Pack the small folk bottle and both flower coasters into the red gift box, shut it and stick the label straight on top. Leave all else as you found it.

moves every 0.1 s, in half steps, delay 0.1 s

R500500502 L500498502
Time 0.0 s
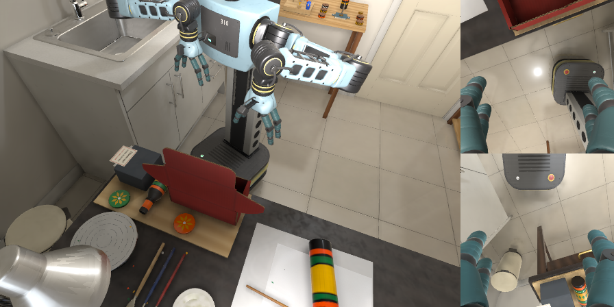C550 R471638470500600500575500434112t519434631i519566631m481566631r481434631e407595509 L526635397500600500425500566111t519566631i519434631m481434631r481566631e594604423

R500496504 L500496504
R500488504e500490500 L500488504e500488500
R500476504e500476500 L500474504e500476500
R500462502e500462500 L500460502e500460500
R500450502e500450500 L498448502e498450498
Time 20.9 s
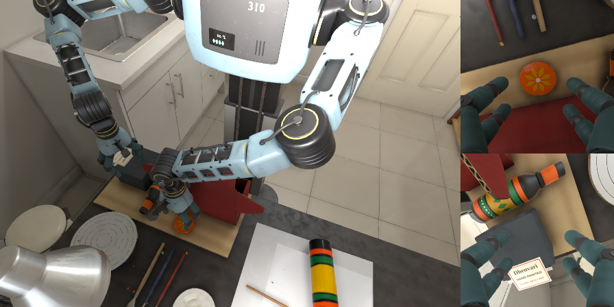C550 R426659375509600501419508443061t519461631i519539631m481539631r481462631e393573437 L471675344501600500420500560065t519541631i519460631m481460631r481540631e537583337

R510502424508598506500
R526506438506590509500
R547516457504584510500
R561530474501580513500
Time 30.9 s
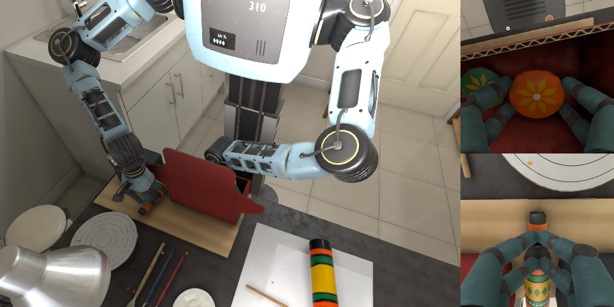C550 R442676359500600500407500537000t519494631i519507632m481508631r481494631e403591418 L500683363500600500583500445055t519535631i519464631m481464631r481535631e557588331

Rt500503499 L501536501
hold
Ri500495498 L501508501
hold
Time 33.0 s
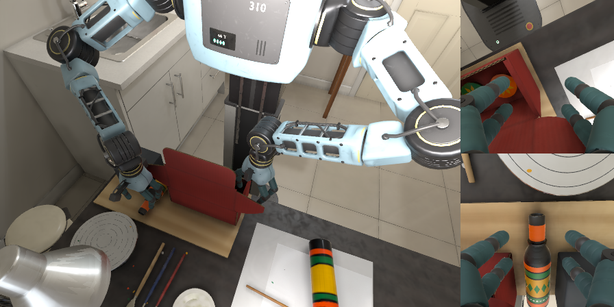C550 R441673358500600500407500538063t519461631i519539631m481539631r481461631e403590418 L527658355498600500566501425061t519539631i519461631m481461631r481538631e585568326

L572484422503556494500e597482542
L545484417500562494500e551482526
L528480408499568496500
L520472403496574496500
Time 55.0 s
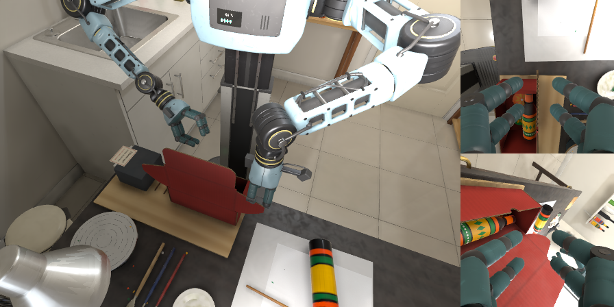C550 R480646394571545446567432531032t518476631i519524631m481524631r481476631e395580468 L526636339505600498463500407032t519524631i519476631m481476631r481524632e591555366

R341504444415434542500
R327498466420434543500e498494501
R325492489431436540500e499496503
R339488509446444534500e501498504
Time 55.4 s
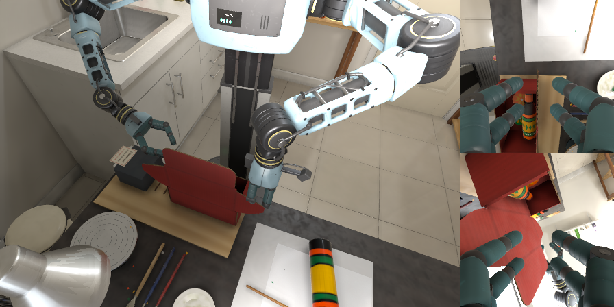C550 R455646384580538454557472577032t518476631i519524631m481524631r481476631e395579468 L526636339505600498463500407032t519524631i519476631m481476631r481524632e591555366

R367488521460456527500e499498503
R407490523475470520500e499498498
R446492517486482512500
hold
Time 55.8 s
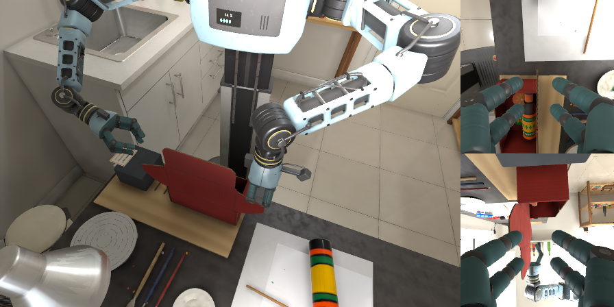C550 R433645387584542466538499592032t518476631i519524631m481524631r481476631e395578469 L526636339505600498463500407032t519524631i519476631m481476631r481524632e591555366

hold
R502498503500500500500
hold
hold
R508506473t500506500i500495500m500495500r500505500 L492510506t500496500i500505500m500504500r500494499
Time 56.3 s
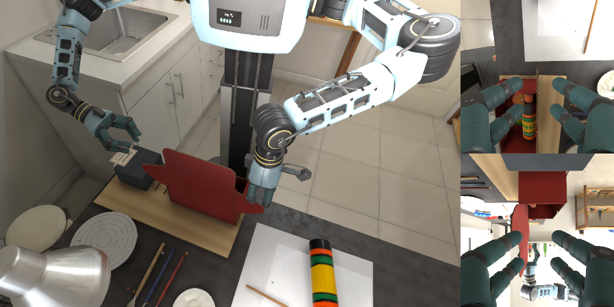C550 R432645388584542467537500593032t518476631i519524631m481524631r481476631e395578469 L526636339505600498463500407032t519524631i519476631m481476631r481524632e591555366

R515514444 L482522510
R531524421500498500500t500506500m500495500r500505500 L476534511500498500500t500496500m500504500r500494499
R546530415t500506500i500495500m500495500r500505500 L476542511t500496500i500504500m500504500r500495500
R561534429t500506500i500495500m500495500r500505500 L484550509t500496500i500504500m500504500r500496500
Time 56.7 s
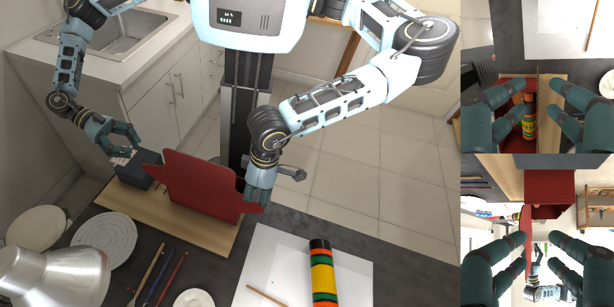C550 R434647381584542467537500593023t518481631i519520631m481520631r481480631e397585465 L524639340505600498463500407024t519521631i519480631m481480631r481519631e588556365

R569534448t500506500i500495500m500495500r500505500 L493554507t500496500i500504500m500504500r500496500
R570532464t500506500i500495500m500495500r500505500 L501552504t500496500i500504500m500504500r500495500
R568530475t500506500i500495500m500495500r500505500 L503548505t500496500i500504500m500504500
R552522484500504500500t500506500i500495500m500495500r500505500 L505538504500496500500t500496500i500504500m500504500r500496500
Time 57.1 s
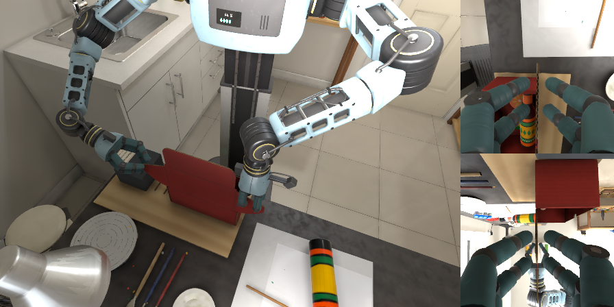C550 R444652371585542468536500593010t518488632i519515631m481515631r481486631e402594457 L521647341505600498464500407015t519516631i519484631m481484631r481514631e585561365

R534514493500510500500t500506499i500495500m500495500r500505500 L503526505500490500500t500496500i500504500m500504500r500496500
R522506507500524500500i500495500m500495500r500505500 L507514510500478500500t500496500i500504500m500504500r500496500
R517502518500538500500t500501500i500498500m500494500r500505500 L507504517498464501500t500496500i500504500m500504500r500496500e506498501
R518500526500556500500t500502499m500497499r500501499 L507500524498448501500t500496500i500504500m500504500r500495500e508496502
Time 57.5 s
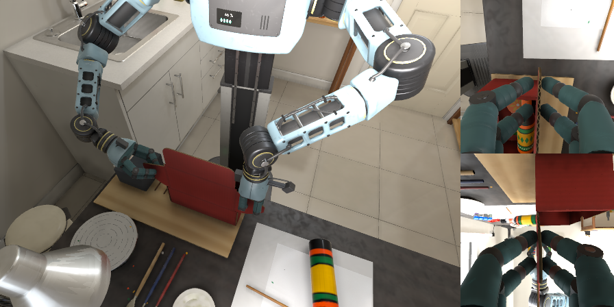C550 R451656369582542462542500591000t518494631i519510631m481510632r481492631e403596460 L522652341506600499471500404005t519511631i519489631m481489631r481509631e584564365

R523500530500568500500t500506497i500493497m500492496r500506497 L506498530498434501500t500496500i500499500m500504500r500501500e508496502
R529500531500578500500t500511495i500487494m500487493r500512494 L502498535500422500500t500499499i500502499m500502499r500498499e506500501
R535500530500584500500t500513494i500485493m500484492r500514493 L499498537501416502500t500495497i500508496m500508496r500492496e506504501
R538500527500588500500m500484492 L493500539501414502500t500491495i500514493m500514493r500485493e500506500
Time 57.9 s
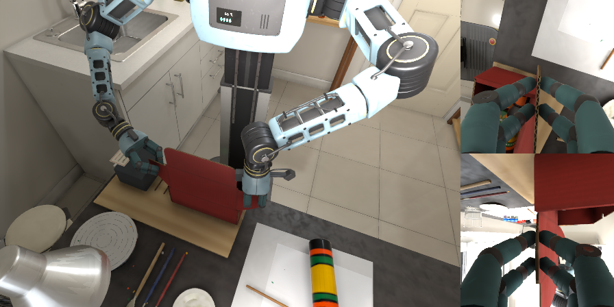C550 R453656372563542435572500569000t518494631i519508631m481508631r481494630e403593474 L522652346506600500507499400002t519509631i519491630m481491631r481508631e586563365

R539498524500590500500 L489498537500412500500t500490496i500514494m500515493e497504499
R540500519500590500500i500486493e590568572 L483498536500412500500t500491496i500512494r500486493
R542498515502590499500e621584563 L479498534500412500500m500513494
R542498508502590499500e654594552 L475498531501412502500m500512494
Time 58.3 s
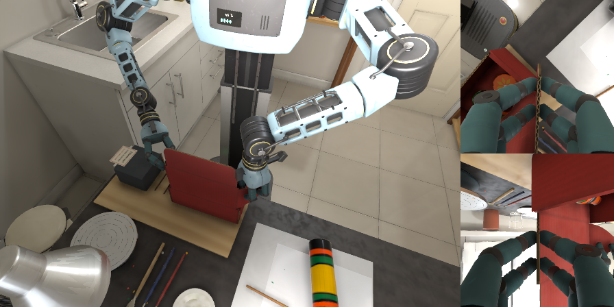C550 R459656375525542413596501528000t518494631i519508631m481508631r481494630e415601486 L521652352505600502553499415000t519508630i519494629m481493630r481507630e585564365

R543500502500590500500e684594539 L473500528501414502500
R543502499497588499500e699584519 L472500526499414503500
R542502498496584501500e698566495 L471502525495418503500
R539506500487574502500e665546479 L475506524488430508500
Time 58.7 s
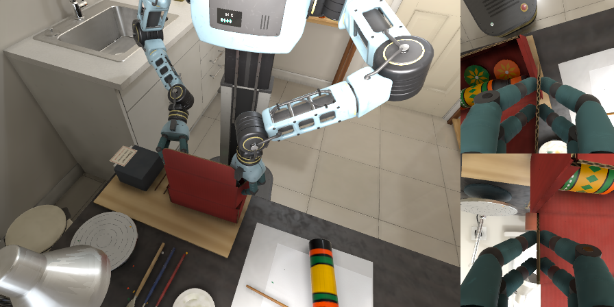C550 R463656376487542410599500485000t518494631i519508631m481508631r481494630e436613490 L517652356503600504583500444000t519508630i519494629m481493630r481507630e584565365

R533510502479558505500 L481510525481444511500
R526516509470538509500 L491516526471464515500
R519520514464518510500 L499518527465482517500
R512522518460506513500 L505522528462494516500
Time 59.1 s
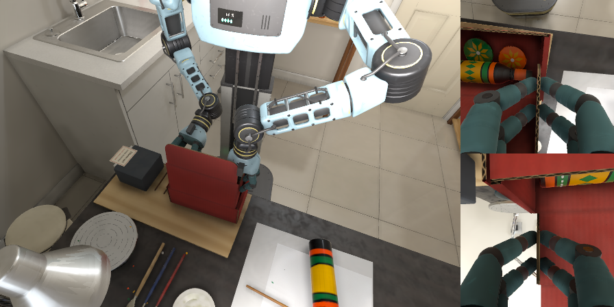C550 R468657376455533417588499452000t518495631i519508631m481508631r481494630e458619487 L514654359498600495597500476000t519508630i519494629m481493630r481507630e584566365

R510524518459500514500 L506526527461500517500
R506524515461498514500 L507526524462502516500
R505524514464496515500 L506526520466504514500
R503516508476496511500 L505520514475504510500
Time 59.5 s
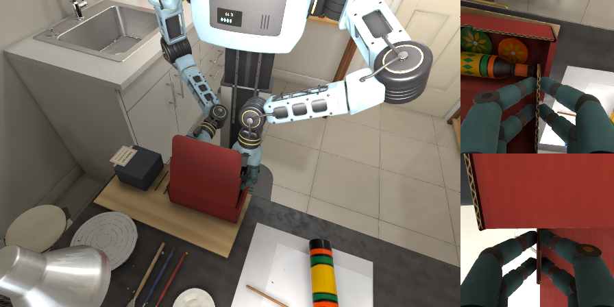C550 R469661379451508413587495450000t518495631i519509631m481508631r481494630e456621480 L515658363489595471597505478000t519508630i519494629m481493630r481507630e587569367

hold
hold
hold
hold
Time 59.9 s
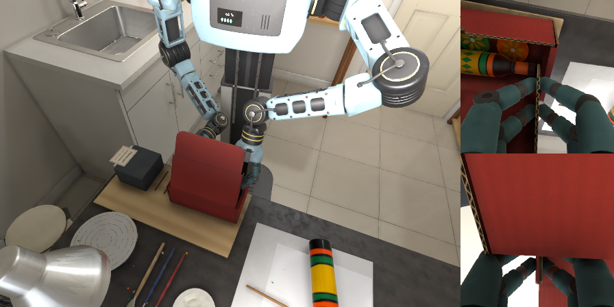C550 R469662380452499412588494452000t518495631i519509631m481507631r481493630e456622478 L515659364485592464597506476000t519508630i519494629m481493630r481507630e588571367

hold
L499500503t500496498i500506497m500506497r500492496
L502494506t501500500i500501500m500501500r500501500
L503478512t500502500i500498500m500498500r500502500
L508458519499504498500t500504500i500496500m500496500r500504500
L510438525499510496500t499511500i500488500m500488500r500511500
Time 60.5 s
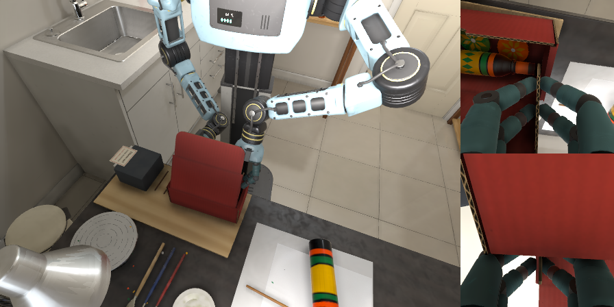C550 R469662379452499412587494452000t518495631i519509631m481508631r481493630e456622479 L516658364485592464597506476001t519510630i519493630m481492630r481509631e588571367

L511422531500522493500t499523500i500477501m500477501r500526499
L509406535503542483500t499536499i500467501m500468501r500535499
Re503500501 L507392534505564475500t500535500i500466501m500466501r500534500e509406496
L496382527509580470500t500521500i500475500r500522500e502392499
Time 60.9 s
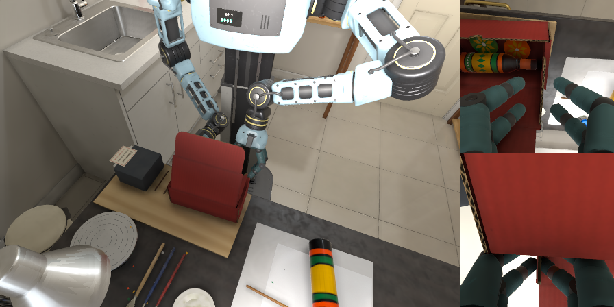C550 R469662379452499412588494452000t518495631i519509631m481508631r481493630e456622479 L517647369484593465594503466043t518532631i519473631m481472631r481530631e591564367

L482382517513588469500t500507500m500486499
L465398505517588472500
Ri500484492 L446416491518586473500
L425438472519586475500
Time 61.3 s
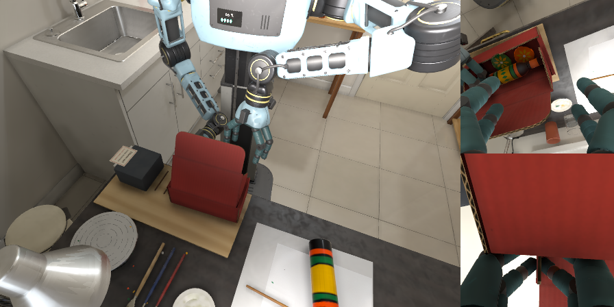C550 R469662379452499412588494452000t518495631i519509631m481508631r481493630e456622479 L515629372487596477570493429087t518552631i519449631m481449631r481552631e591548367

L410454453519588478500
L402470441518592480500
L401484437515592483500
L411502445510590486500
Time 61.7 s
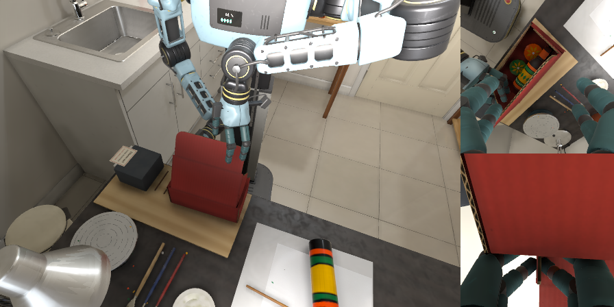C550 R469662379452500412588494452000t518495631i519509631m481508631r481493630e456622479 L503621366493600493527495404087t518552631i519449631m481448631r481552631e579545365

L427520460507584488500e407530503
L451534485507570493500e433528505
L476542507508552494500
L496550527514532495500
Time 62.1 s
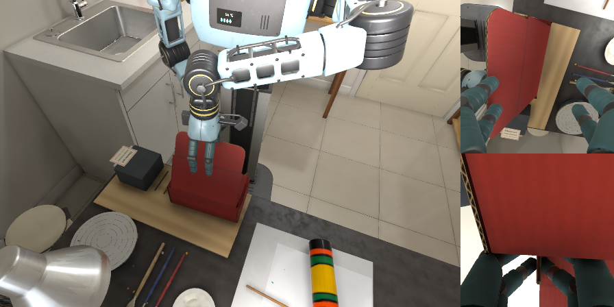C550 R469662379452500412588494452000t518495631i519509631m481508631r481494630e456622479 L490623359500600501480501402087t518552631i519449631m481448631r481552631e564549365

L510554536522516493500
L514562539529506490500
R501498502497500499500 L515568536535500488500
L511574531539500486500m500498500
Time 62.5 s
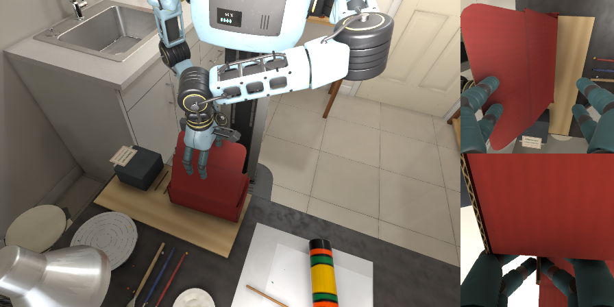C550 R469662380452499412588494452000t518495631i519509631m481507631r481494630e456622479 L490632364505599514467515407087t518552631i519448631m481449631r481552631e560558366

L509580523539500486500
R500498500500500500500m500486493r500512494 L507582517537500487500
L505582511531500489500
L503574505522500493500
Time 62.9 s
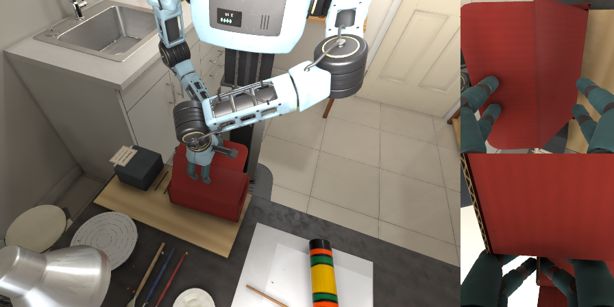C550 R469662380452499412588494452000t518495631i519509631m481507631r481494630e456622479 L491642368512593534469536412088t518552631i519447631m481446631r481552631e555567368

L502564499511500495500m500502501
L502544496m500503501
Li500502501
Lm500503501
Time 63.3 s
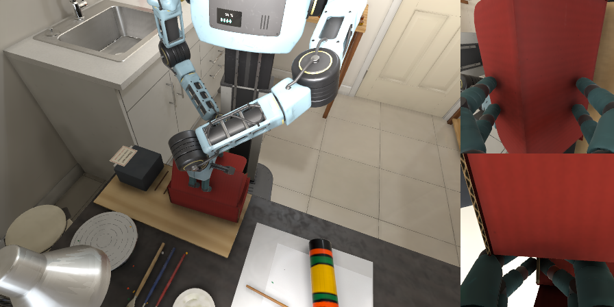C550 R469662379452499412588494452000t518495631i519509631m481508631r481494630e456622479 L491653368516588544470547417090t518552631i519446630m481446631r481552631e548576373

Li500503501m500504501
Li500504501
hold
Li500504501
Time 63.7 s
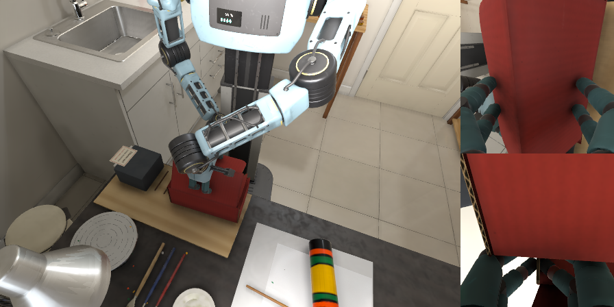C550 R469662379452499412588494452000t518495631i519509631m481508631r481494630e456622479 L491654368516589544470546417089t518552631i519447631m481447631r481552631e548576373

Lm500504500
hold
hold
hold
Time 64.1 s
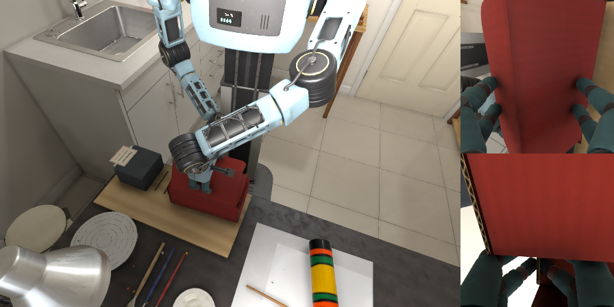C550 R469662379452499412588494452000t518495631i519509631m481508631r481494630e456622479 L491654368516589544470546416088t518552631i519448631m481448631r481552631e548576373

Li500503500
Re490502492
Re479504483
R499498503499496503500t500509496i500488494m500489495r500509496e463502482
R491498508503476508500t500503499i500496499m500496499r500503499e427492496 Li500503501m500502501
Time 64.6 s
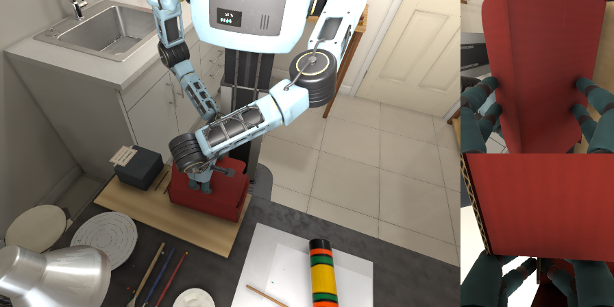C550 R469662380452499412588494452000t518495631i519509631m481508631r481494630e455622478 L491654368515589543470546416088t518552631i519448631m481449631r481552631e548576373

R482498517505458514500t500499500i500501500m500501500r500499500
R488498532503460512500t500497500i500503500m500503500r500497500
R501498550t500495500i500505500m500505500r500495500
R519500574t500489499i500509500m500509499r500490500
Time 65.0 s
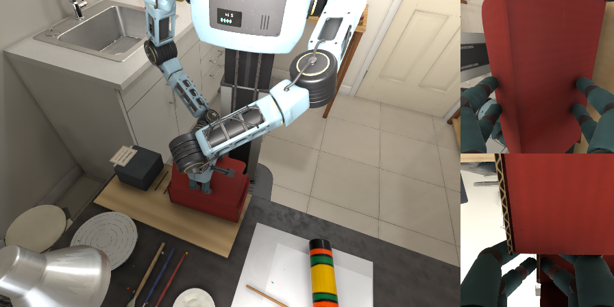C550 R468662382469498405595500469003t518492632i519511631m481510631r481491631e440619480 L491654368516589543470546416088t518552631i519448631m481448631r481552631e548576373

R527498588501498502500i500505500m500506500r500493500
R527492588509502499500t500494500
R519480574517508496500t500499500 Li500503500m500502500
R512458553533518492500 L502504503497496499500e503492498
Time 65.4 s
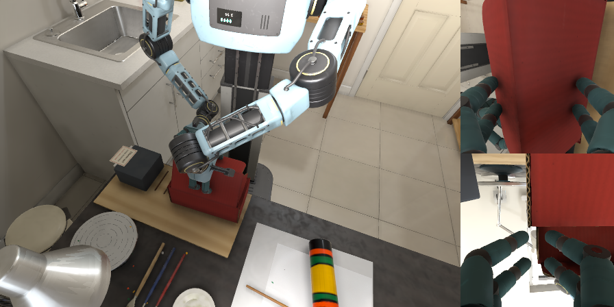C550 R471662395471501404596501471018t518482631i519517631m481517631r481484631e439615487 L491654368515589543470546416088t518552631i519448631m481448631r481552631e548576373

R503434532547528487500 L503506505496494501500
R497412509559534487500 L503508505494494502500
R490402490563534486500 L504510502492496503500
R488408472561532487500 L503510501492498503500m500502500r500499500
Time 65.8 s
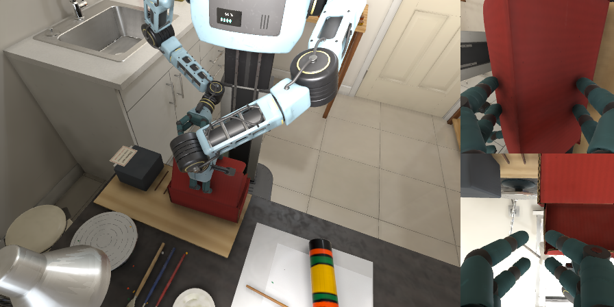C550 R471654400460523411591504459017t518483631i519517631m481517631r481484631e441611496 L491654368514589543472545415088t518552631i519448631m481448631r481553631e548575372

R486420454559528487500e606526488 L503512501492498503500m500502500
R480432431560524485500e626548440 L502512499t501499500
R475440410566518479500e643560387 L502512499494500502500
R476454390567502466500e633560341 L502512499494500502500
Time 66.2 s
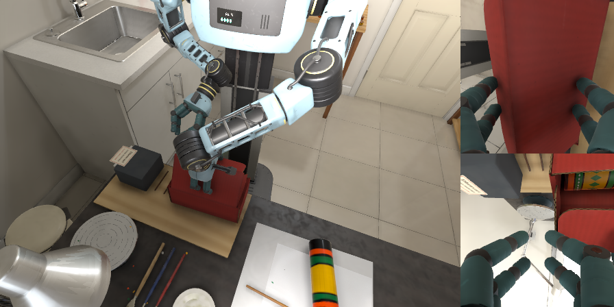C550 R468641395449554433584513447017t518483631i519517631m481517631r481484631e457613497 L491656368513591540472542414088t518552631i519448631m481448631r481552631e550575371

R482468379562486453500e587552305 L503512501494500502500t500500501i500503501
R490492383552474448500e526538308 L502512499494498502500
R494510400541468450500e492522336 L500512500i500503501
R499530431529468458500 L500510500496500501500m500503501
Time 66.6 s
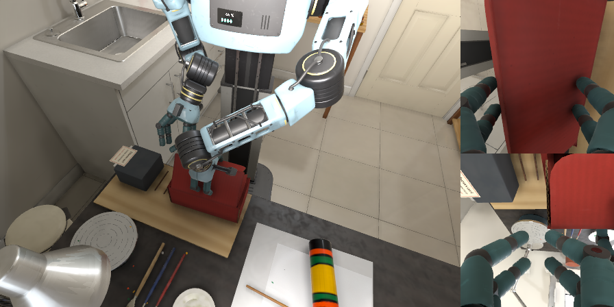C550 R465637374468585459589512455017t518483631i519517631m481517631r481484631e472623463 L491657368512592537471539412089t519552631i519447631m481447631r481552631e551575371

R505542458522474468500
R518542490514482481500 L502502503497500499500
R525536512 L504502502t500499500r500499500
R524526525502496496500 L503508501496498501500t500498500i500505501m500506501r500495501
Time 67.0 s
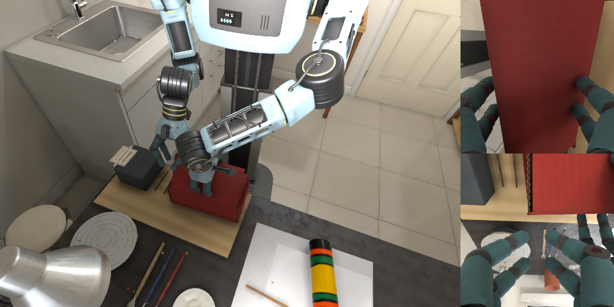C550 R466643368488594467595501468017t518483631i519517631m481517631r481484631e472624456 L491658368512593536471538412089t519553632i519447631m481448631r481552631e551575371

R517520525 L501516497494500502500t500494500i500510501m500510501r500489501
R511516524 L501522497488500503500
R509514520 L502524499483500504500r500492501
R507516522 L504522502480500506500t500499501i500506501m500506501r500496501
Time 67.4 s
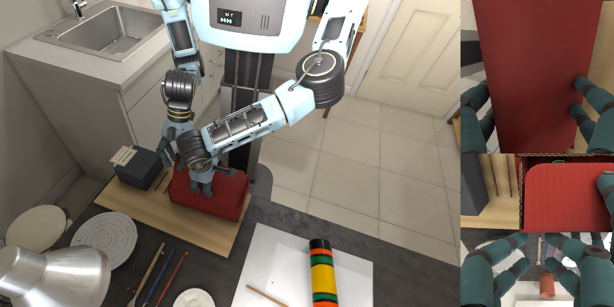C550 R469646371490594467595500469017t518483631i519516631m481517631r481484631e472624460 L491659367511594533471535411082t519549631i519451632m481451632r481548631e551576371

R507516522 L505520507478500507500t500502500i500502500m500503500r500501500
R507516522 L507518510478500507500t500503500i500501500m500501500r500503500
R506516520i500502501 L505516511476500507500t500503500i500499500m500499500r500504500
R506516520 L506516508476500507500i500499500m500499500
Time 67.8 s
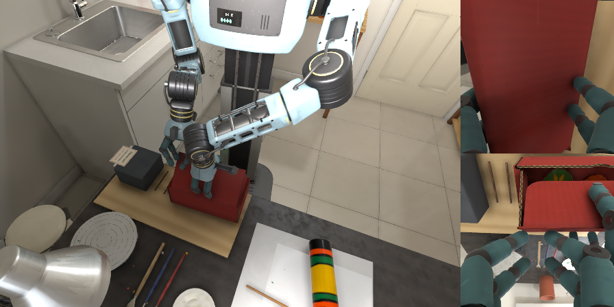C550 R470649374490594467595500469016t518483631i519516631m481517631r481484631e472624463 L491662368506598521469522407082t519549631i519451632m481451632r481547631e554574369

R505516518 L505514507476498507500t500502500i500499500m500499500r500502501e505482494
R506516515 L505512507477498506500
R505514514 L503510505482500505500m500502500
L502508503488500503500t500497500i500507500m500507500r500495500
